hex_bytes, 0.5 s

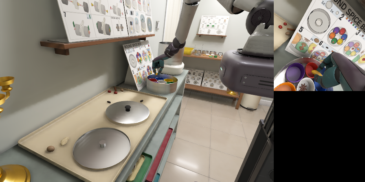R 149 298 1006, -1 100 1, -85 -1 53, 1, tips 15 35 124, 16 58 125, 6 44 65, -10 42 58, -21 41 52. Base. Camera 400, 2 40 92, 100 -4 0

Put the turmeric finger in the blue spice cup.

63F7FA825800806715FFF800800800800800800800800800800800800800800800800800800
